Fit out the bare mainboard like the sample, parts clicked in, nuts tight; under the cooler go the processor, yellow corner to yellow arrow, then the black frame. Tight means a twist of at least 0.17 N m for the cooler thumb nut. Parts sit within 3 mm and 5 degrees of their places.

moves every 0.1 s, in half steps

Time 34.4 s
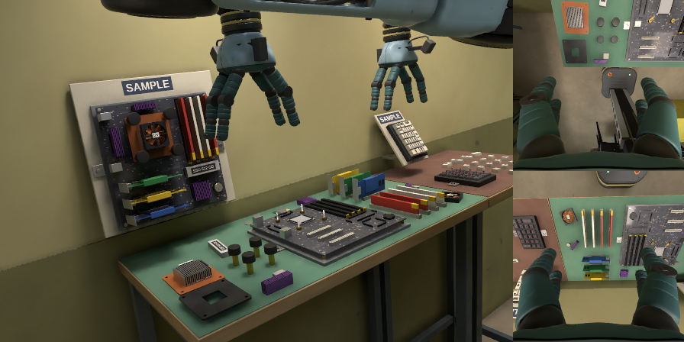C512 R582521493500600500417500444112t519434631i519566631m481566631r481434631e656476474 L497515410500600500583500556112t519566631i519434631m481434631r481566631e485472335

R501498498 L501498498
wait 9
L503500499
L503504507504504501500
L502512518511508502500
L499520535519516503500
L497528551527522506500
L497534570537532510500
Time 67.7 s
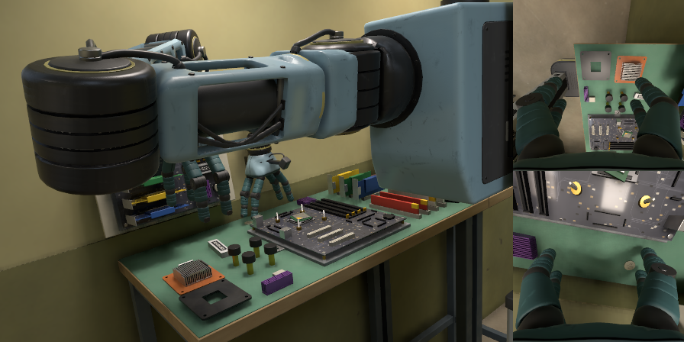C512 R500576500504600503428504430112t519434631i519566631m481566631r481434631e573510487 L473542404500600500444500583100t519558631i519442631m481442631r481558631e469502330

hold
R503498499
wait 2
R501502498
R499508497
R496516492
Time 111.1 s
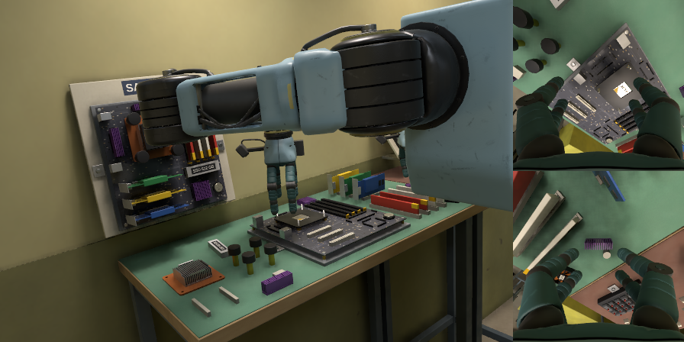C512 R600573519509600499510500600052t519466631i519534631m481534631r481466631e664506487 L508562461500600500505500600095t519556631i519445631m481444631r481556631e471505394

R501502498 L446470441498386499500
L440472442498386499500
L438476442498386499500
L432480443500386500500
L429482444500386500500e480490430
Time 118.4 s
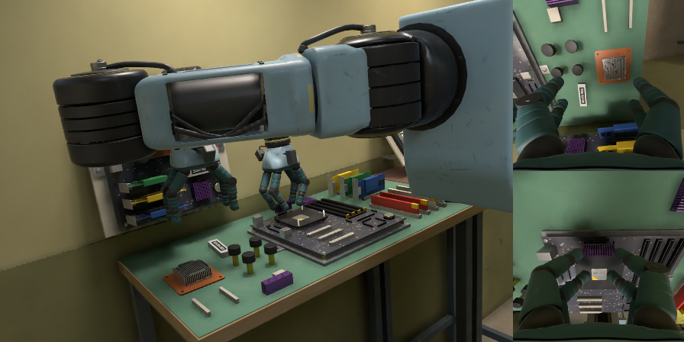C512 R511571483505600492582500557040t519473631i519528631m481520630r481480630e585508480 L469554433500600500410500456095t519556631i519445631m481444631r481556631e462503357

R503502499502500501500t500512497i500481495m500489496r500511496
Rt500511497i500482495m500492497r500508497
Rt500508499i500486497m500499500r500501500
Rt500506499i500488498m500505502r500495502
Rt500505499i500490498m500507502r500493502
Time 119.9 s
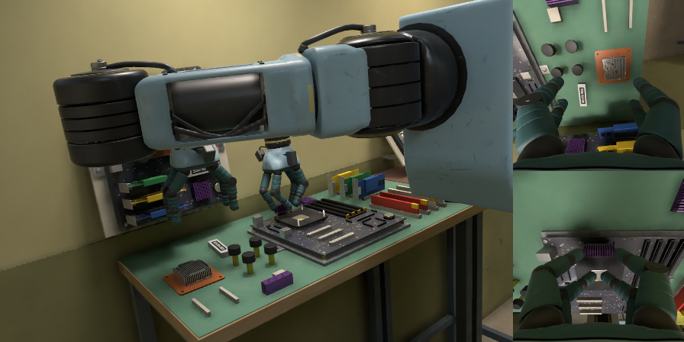C512 R511571483505600493582500557039t519473631i519528631m481512628r481488628e585508480 L469554433500600500410500456095t519556631i519445631m481444631r481556631e462503357

Rt500505499i500491498m500508502r500492502
R504498501t500504499i500492499m500507502r500493502
Ri500493499m500506501r500494501
hold
Rt500507499i500488498m500498500r500502500
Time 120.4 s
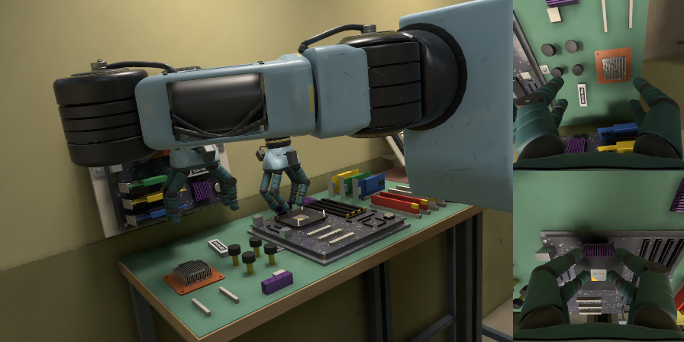C512 R511571483505600493582500557040t519473631i519529631m481521630r481479630e585508481 L469554433500600500410500456095t519556631i519445631m481444631r481556631e462503357

R503500499t500509498i500484496m500493498r500507498
R503502499t500512497i500480495m500489497r500511497
R504504501t500511498i500483496m500493498r500507498
R503506502t500508498i500486497m500499500r500501500
R503510502t500506499i500489498m500505502r500495502
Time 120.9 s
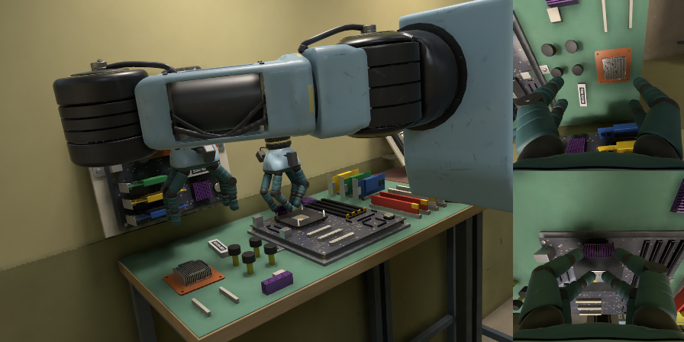C512 R511572484505600493582500557039t519473631i519528631m481512628r481488628e585509481 L469554433500600500410500456095t519556631i519445631m481444631r481556631e462503357

R503512502t500505499i500491498m500507502r500493502
R503510499i500492499m500507502r500493502
R503508499t500504499i500493498m500506501r500494501
Ri500494499
Rt500505499i500492498m500501500r500499500
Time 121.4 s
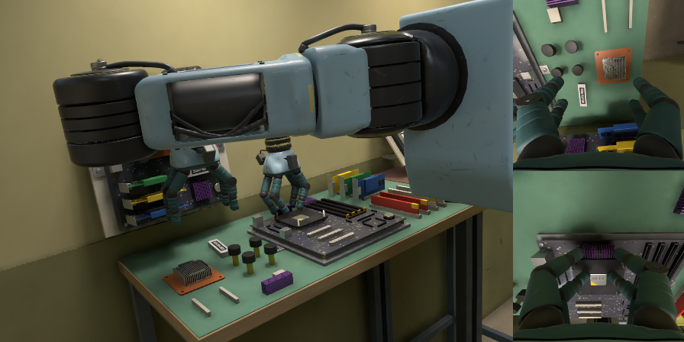C512 R511574484505600493582500557040t519472631i519528631m481521630r481479630e585509480 L469554433500600500410500456095t519556631i519445631m481444631r481556631e462503357

Rt500508499i500488498m500495499r500504499
Rt500512498i500482496m500489497r500511497
Rt500515496i500478494m500486495r500514495
Rt500513497i500481495m500492497r500508497
Rt500506499i500490498m500501500r500499500
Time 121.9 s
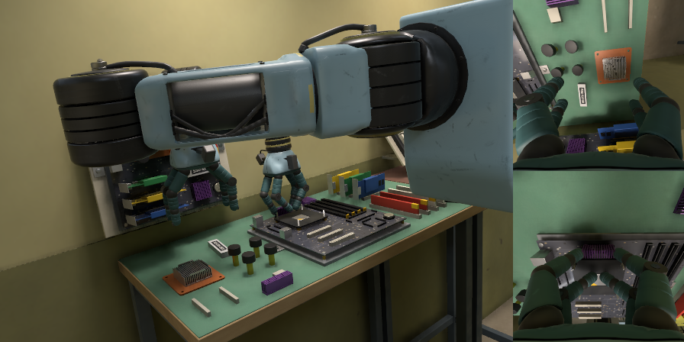C512 R511574484505600493582500557039t518473631i519527631m481509626r481491626e585510480 L469554433500600500410500456095t519556631i519445631m481444631r481556631e462503357

Rt500499500i500501500m500507503r500493503
Rt500497500i500502500m500509503r500491503
Rt500496500i500504500m500509502r500491502
Rt500494500i500507500m500515502r500485502
Ri500505500m500514501r500486501
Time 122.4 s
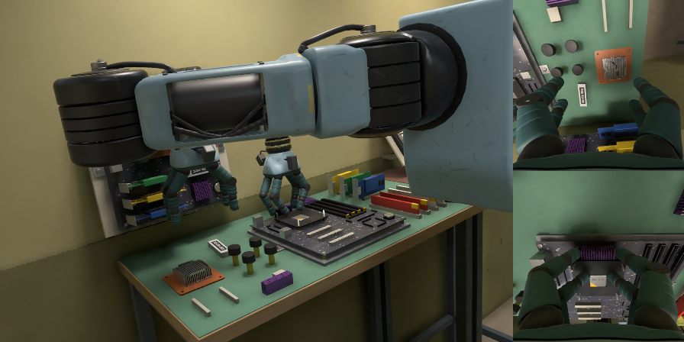C512 R511574484505600493582500557050t518467631i519533631m481523630r481477630e585510480 L469554433500600500410500456095t519556631i519445631m481444631r481556631e462503357

Rt500499500i500502500m500511501r500489501
Ri500499500m500507501
Rr500497501
Rt500501500
hold
Rr500499500
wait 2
R504494498
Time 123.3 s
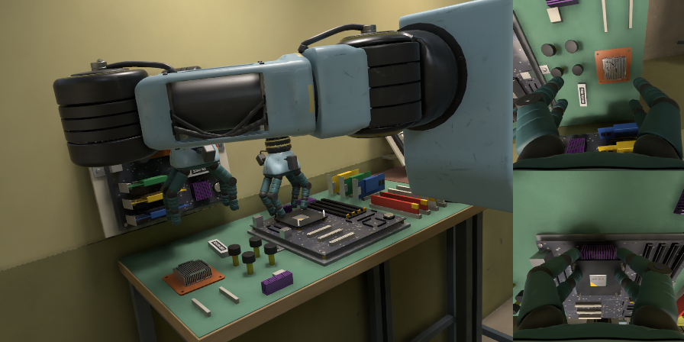C512 R511574484505600493582500557050t518467631i519533631m481532631r481468631e585510480 L469554433500600500410500456095t519556631i519445631m481444631r481556631e462503357

R504488498
R503478499
R503472499
R503472499
R503476499
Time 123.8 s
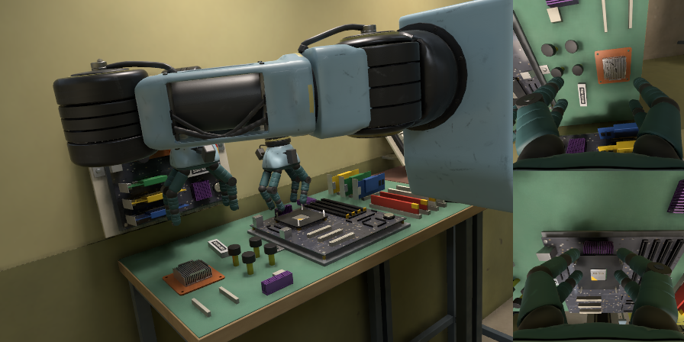C512 R511570484505600493582500557050t518467631i519533631m481532631r481467631e585508481 L469554433500600500410500456095t519556631i519445631m481444631r481556631e462503357

hold
hold
hold
hold
R504500501t500506500i500494500m500494500r500506500
R506502499t500512500i500488500m500488500r500512500
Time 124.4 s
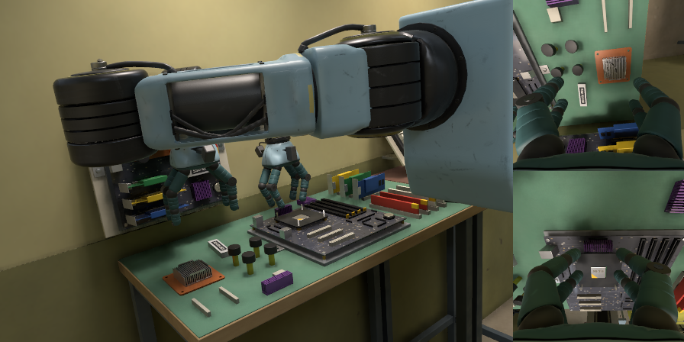C512 R511569484505600493582500557044t518470631i519530631m481530631r481470631e585507481 L469554433500600500410500456095t519556631i519445631m481444631r481556631e462503357

R506504499503500502500t500512500i500488500m500488500r500512500
R504504498505500503500
R504504498507500505500t500510497i500484495m500484495r500516495
R502504497508500506500t500504500i500495500m500496500r500504500
R504504498508500506500t500512496i500482493m500482493r500518493
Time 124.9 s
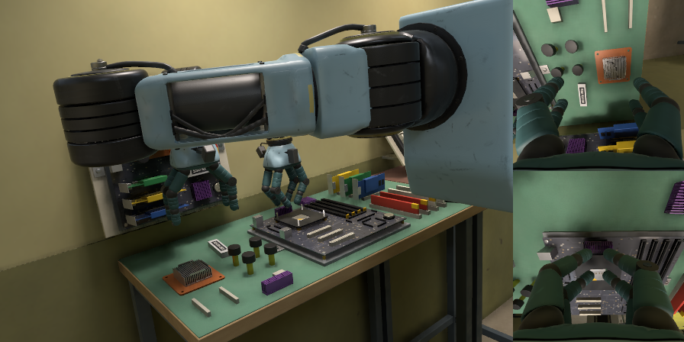C512 R511570484502600497582500557014t518484630i519514630m481514630r481486629e586507482 L469554433500600500410500456095t519556631i519445631m481444631r481556631e462503357

R504506498508500506500t500498501i500502501m500502501r500498501
R504510498t500497501i500504502m500505502r500496502
R503516499
R503522499t500498501i500505502m500505502
R503526499
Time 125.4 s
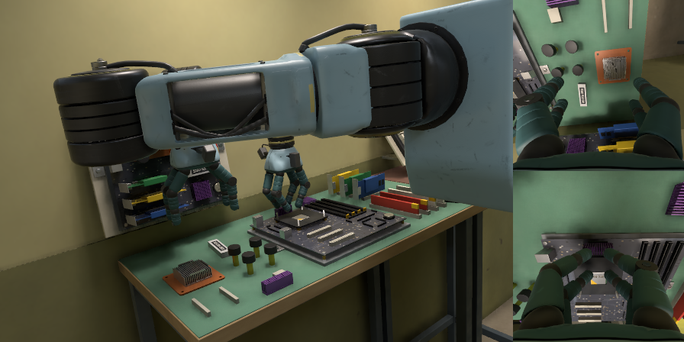C512 R511571484500600500582500557015t518484630i519515630m481516631r481484631e588508483 L470553433500600500410500456095t519556631i519445631m481444631r481556631e462503357

R503532499500500500500
R504534501t500499501i500503501
R504534501
Rt500498502i500503502
hold
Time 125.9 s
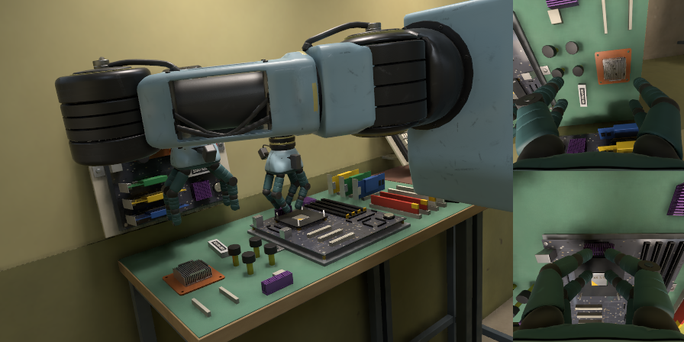C512 R511572483498600502582501557016t518485630i519516630m481517631r481483631e588508483 L470554433500600501410500456095t519556631i519445631m481444631r481556631e462503357

Ri500503502m500499500r500501500
Rt500502500i500496500m500492498r500508498
Rt500506498i500490497m500487495r500513495
R505528503t500504499i500491498m500490496r500510496
R505522503t500498500i500499500m500503499r500497499
R507510505495502497500t500491502i500507502m500515503r500485503
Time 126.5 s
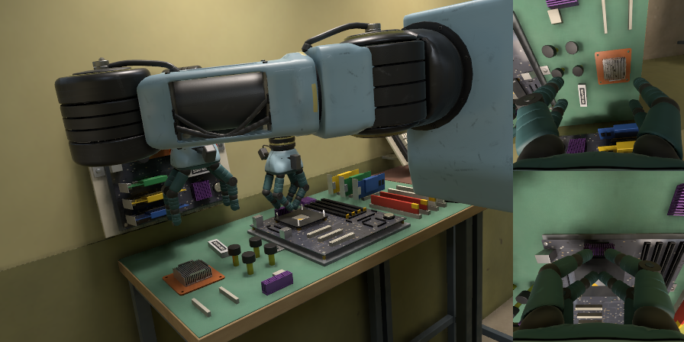C512 R511572483498600502582500557015t518485629i519516629m481508628r481492628e588508483 L470554433500600501410500456095t519556631i519445631m481444631r481556631e462503357

R507494507497508498500t500489502i500510502m500518503r500482503
R508480513497522498500t500488503i500513503
R512470521499540497500t501488503i500514503m500508501
R518466530498564499500i500507501
R524472539500584500500t500499500i500501500
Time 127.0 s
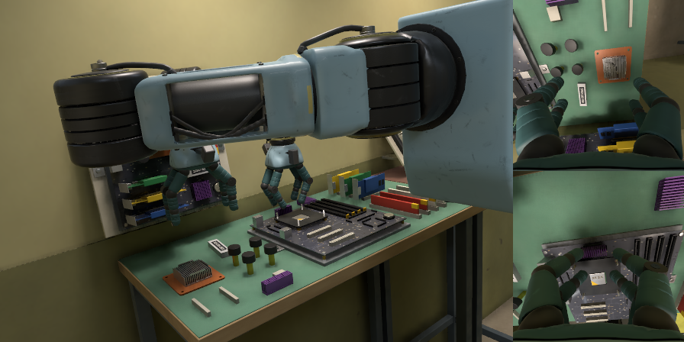C512 R512569487500600500591500541041t519471632i519528631m481525631r481475631e589506484 L469554434500600500410500456095t519556631i519445631m481444631r481556631e462503357

R527484548500602500500t500502499i500498500
R527496555498612499500t500503499
R528502558498618499500
R530506559500620500500
R531510558500620500500
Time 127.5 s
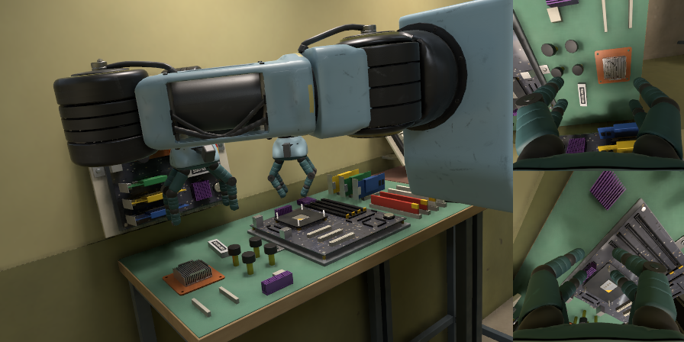C512 R517568497500600499595500468037t519474631i519526631m481526631r481475631e593506487 L469554433500600500410500456095t519556631i519445631m481444631r481556631e462503357

R531512558500620500500
R530514559500620500500
R530516559501620498500
R530518559501620498500
R529518557501616498500
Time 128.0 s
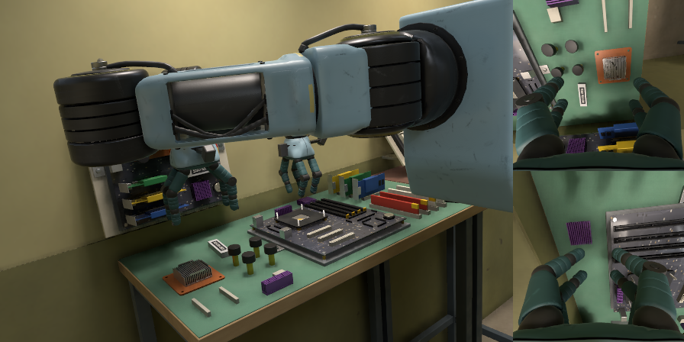C512 R523571509500600500541500409036t519474631i519526631m481526631r481475631e596507488 L469554433500600500410500456095t519556631i519445631m481444631r481556631e462503357

R526520550502606501500
R524522543502590501500
R519520532502568501500
R512516521500546500500
R509510511500526500500
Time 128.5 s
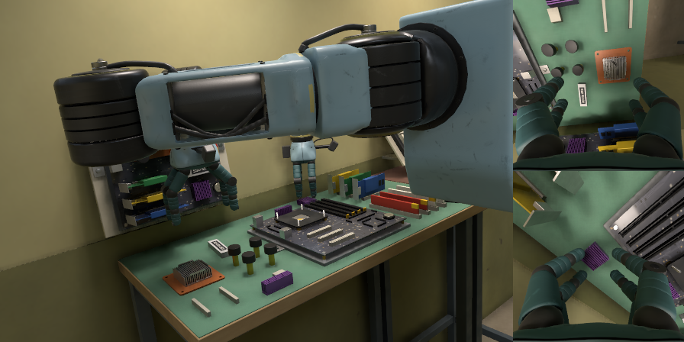C512 R527575517500600500484500401036t519474631i519526631m481526631r481475631e597509489 L469554433500600500410500456095t519556631i519445631m481444631r481556631e462503357

R505506503
hold
hold
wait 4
R503502499
R502506501
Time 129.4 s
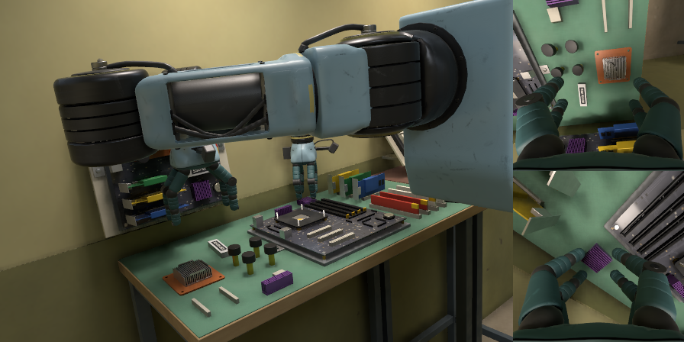C512 R527576518500600500479500402036t519474631i519526631m481526631r481475631e597510488 L469554433500600500410500456095t519556631i519445631m481444631r481556631e462503357

R501512503
R499518504
R501520503
R501520503
R502516501
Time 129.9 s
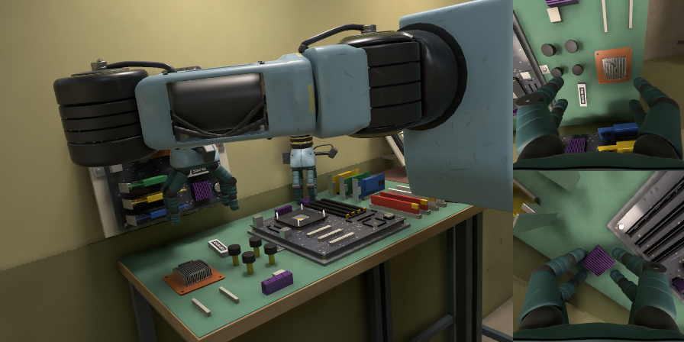C512 R526579519500600500479500402036t519474631i519526631m481526631r481475631e596511487 L469554433500600500410500456095t519556631i519445631m481444631r481556631e462503357

R503512499
hold
hold
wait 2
Rt500504500i500495500m500495500r500504500
hold
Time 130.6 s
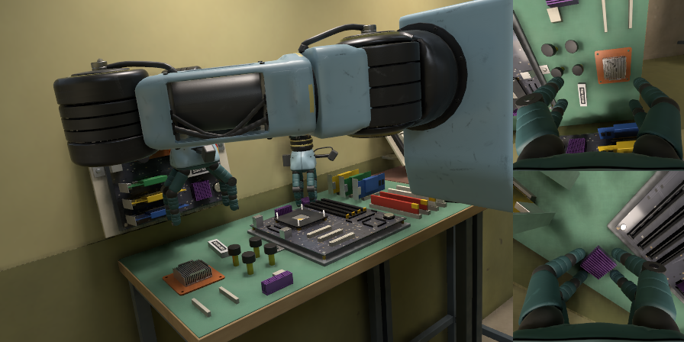C512 R526581519500600500479500402033t519476631i519524631m481524631r481476631e595512487 L469554433500600500410500456095t519556631i519445631m481444631r481556631e462503357

Rt500504500i500495500m500495500r500504500
Rt500504500i500495500m500495500r500504500
Rt500504500i500495500m500495500r500504500
Rt500504500i500495500m500495500r500504500
Rt500504500i500495500m500495500r500504500
Rt499500500i500499500m500499500r500500501
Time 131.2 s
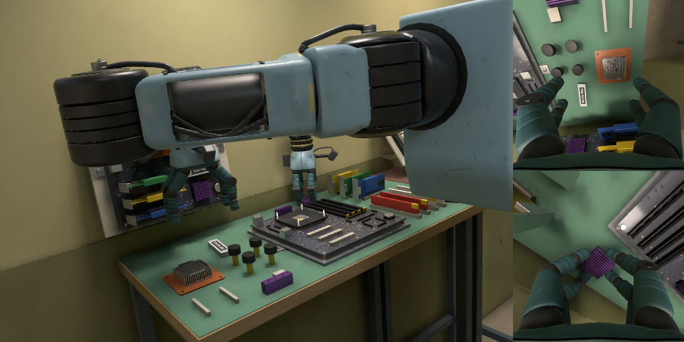C512 R526581519500600500479500402020t519481631i519518631m481517631r481481631e595512487 L469554433500600500410500456095t519556631i519445631m481444631r481556631e462503357

Rt500505498i500491496m500491496r500509497
Rt500511496i500482492m500482492r500518493
Rt500516494i500476489m500476489r500524489
Ri500478490m500478490
R504496498
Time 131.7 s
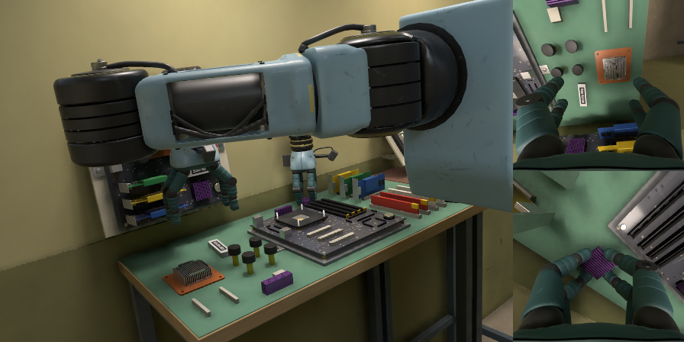C512 R526581519500600500479500402015t519484630i519515630m481514630r481483630e595512487 L469554433500600500410500456095t519556631i519445631m481444631r481556631e462503357

R504490498
R506482495500498500500
R509470487500492500500
R517460473500480500500
R526454452500464500500
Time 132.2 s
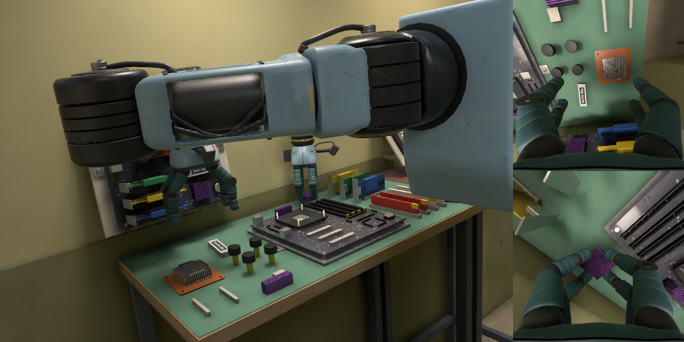C512 R527576516500600500484500401015t519484630i519515630m481514630r481483630e598510489 L469554433500600500410500456095t519556631i519445631m481444631r481556631e462503357

R537454429500446500500
R549458405500428500500
R557466389500414500500e574472527
R564474376498404499500 Le501496506
R568482370498400499500 L503498499
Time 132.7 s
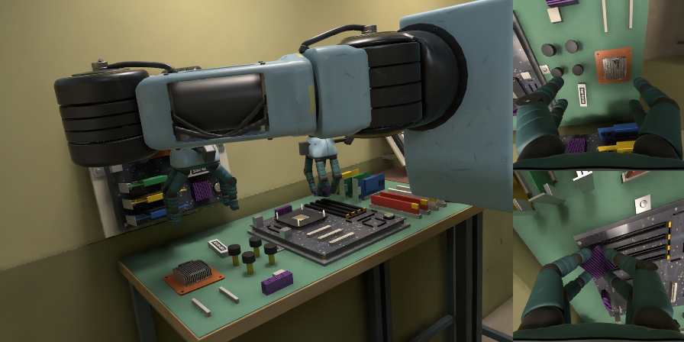C512 R536569497499600501535502406015t519484630i519515630m481514630r481483630e612505494 L469554433500600500410500456095t519556631i519445631m481444631r481556631e462503357

R569488365497396498500
R569498365497396498500
R569504365497396498500
R566510373498402499500
R559516383498410499500
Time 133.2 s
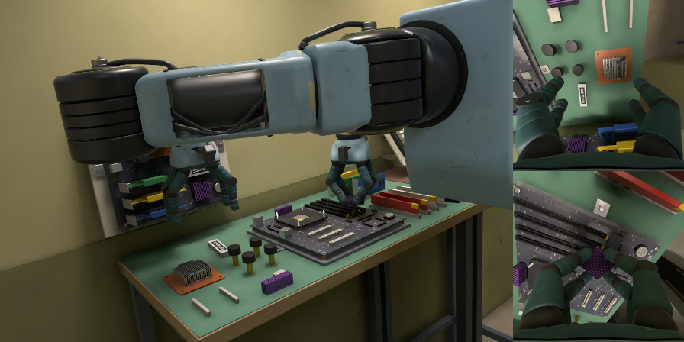C512 R549569471499600501587501450015t519484630i519515630m481514630r481483630e620503496 L470554433500600500410500456095t519556631i519445631m481444631r481556631e462502357

R550520403498426499500
R538522424498442499500
R527520451498462499500
R515516471498478499500
R509510487
